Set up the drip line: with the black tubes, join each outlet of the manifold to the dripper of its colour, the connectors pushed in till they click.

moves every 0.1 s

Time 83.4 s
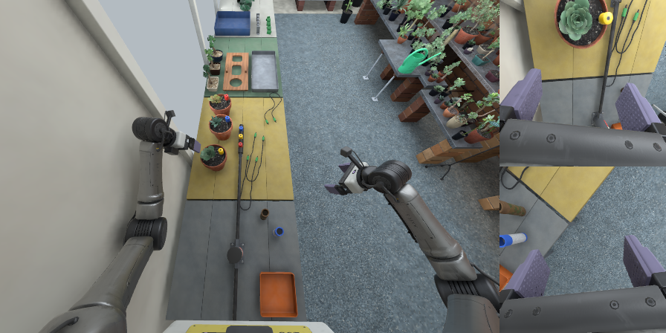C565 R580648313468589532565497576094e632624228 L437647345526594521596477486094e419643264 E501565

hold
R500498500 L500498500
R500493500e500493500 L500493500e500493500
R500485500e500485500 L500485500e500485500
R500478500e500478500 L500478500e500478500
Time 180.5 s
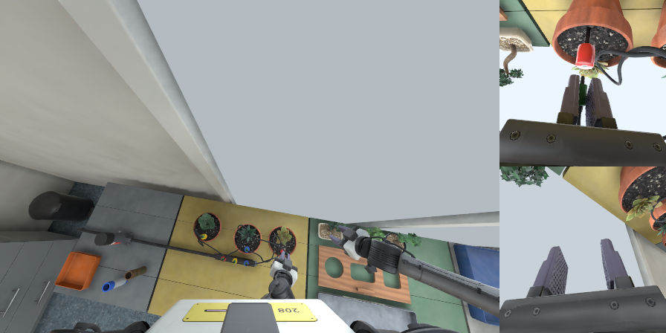C569 R590685247473591532424500435044e652587199 L540710224525581553409500542012e460650161 E500569

L499509500
L500508500
L500507500
L500506500
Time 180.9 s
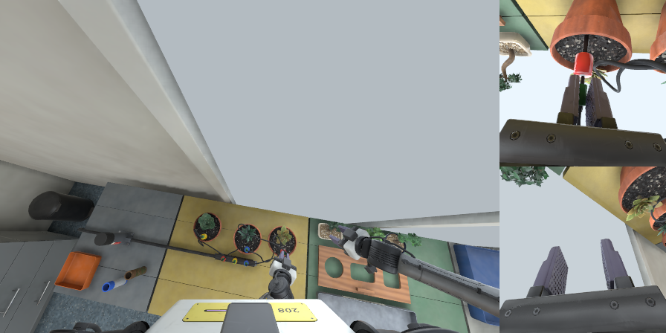C569 R590685247473591532424500435044e652587199 L540713224524581554409499542012e460650162 E500569

L500504500
L500502500
hold
L500501500500500500500
hold
L500502500
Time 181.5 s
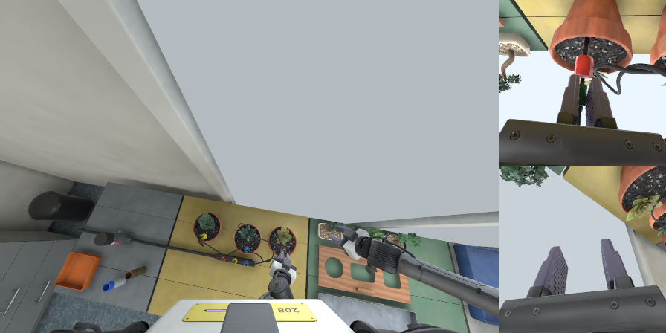C569 R590685247473591532424500435044e652587199 L540714224524581554409499542012e460650162 E500569

L500504499
L499507499499500501500
L499509498498500501500
L499510498
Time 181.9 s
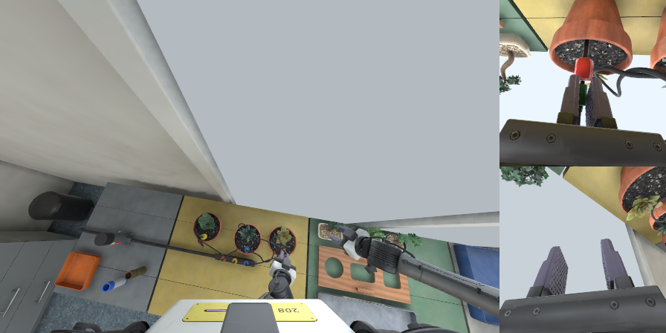C569 R590685247473591532424500435044e652587199 L540715223524581554409499541012e461651162 E500569

L498511498497500501500
L498513497
L498516497
L497517496496501502500
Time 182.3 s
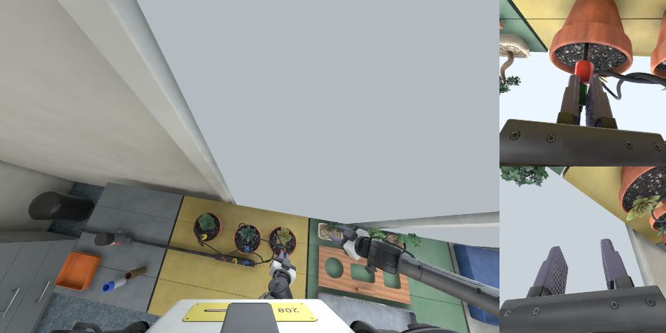C569 R590685247473591532424500435044e652587199 L540717223524580554409500541012e461651163 E500569

L497515496
hold
L498509497498500502500
L499505499
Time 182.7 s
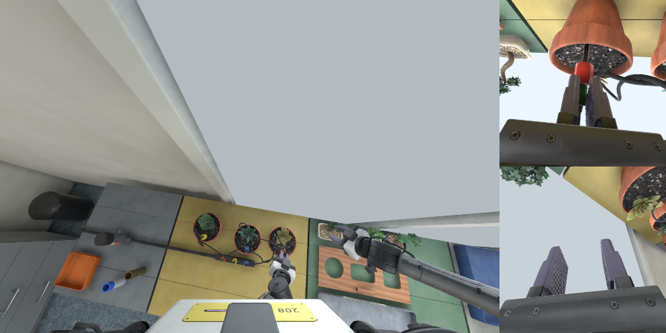C569 R590685247473591532424500435044e652587199 L540716223524580554409500541012e461651163 E500569

L499502500499500501500
L499500500
L500500500
hold
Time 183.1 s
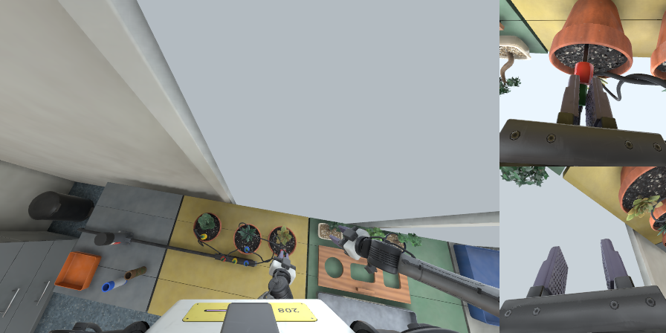C569 R590685247473591532424500435044e652587199 L540716224524581554409500541012e461651163 E500569

hold
hold
L500500500500500500532
hold
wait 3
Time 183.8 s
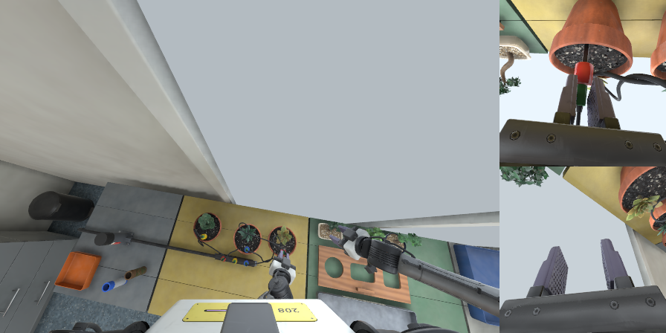C569 R590685247473591532424500435044e652587199 L540716224524581553409500541021e461651163 E500569

hold
hold
hold
L499496498
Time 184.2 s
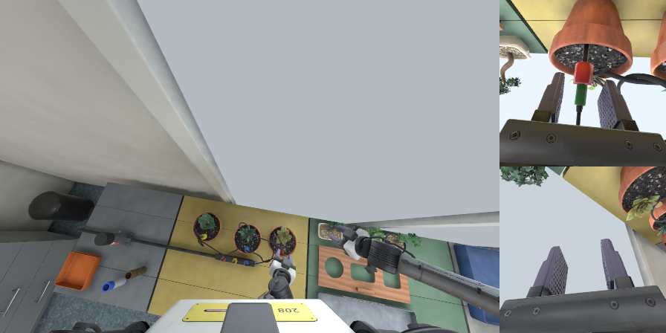C569 R590685247473591532424500435044e652587199 L540716224524581553409500541044e461651163 E500569

L497490495
L495483490e490496489
L493478485
L488473481499500501500
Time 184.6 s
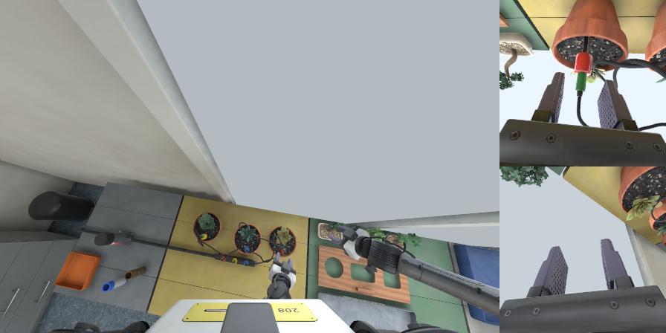C569 R590685247473591532424500435044e652587199 L538710220524581553409500542044e458649159 E500569

L481469477497500502500
L472469475495500503500
L465472476495500503500
L461475477495500502500
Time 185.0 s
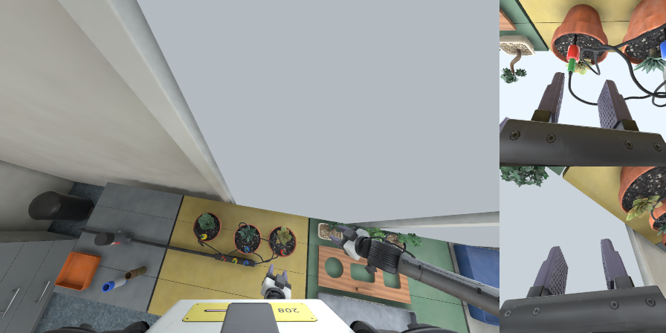C569 R590685247473591532424500435044e652587199 L528697210522585548409499542044e448643147 E500569

L459477478495500503500e464484480
L459479479495500503500
L462481481495500503500
L466485484495500502500
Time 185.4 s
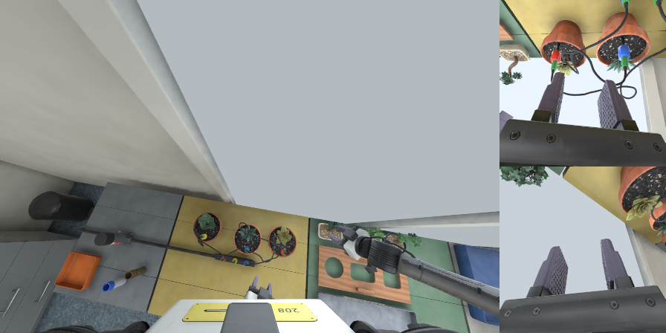C569 R590685247473591532424500435044e652587199 L511688201519589542409499542044e434635139 E500569

L473489488497499502500
L483494493498499501500
L493497497
hold
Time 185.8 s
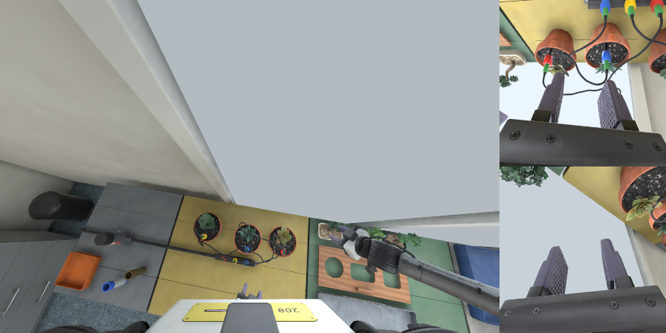C569 R590685247473591532424500435044e652587199 L503685198517591539409500541044e427631136 E500569

hold
hold
hold
hold
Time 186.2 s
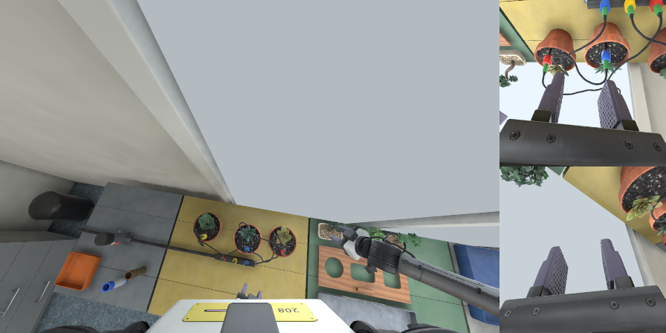C569 R590685247473591532424500435044e652587199 L503685198517591539409500541044e427631136 E500569

hold
hold
hold
hold
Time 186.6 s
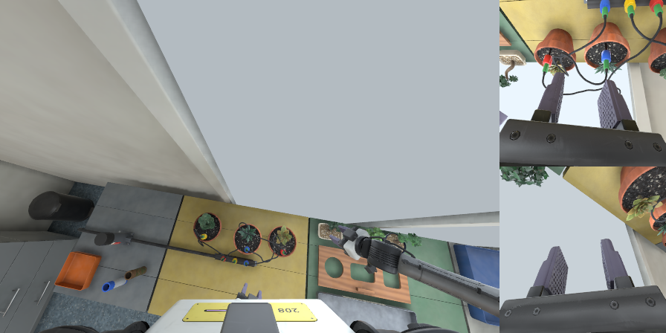C569 R590685247473591532424500435044e652587199 L503685198517591539409500541044e427631136 E500569

done
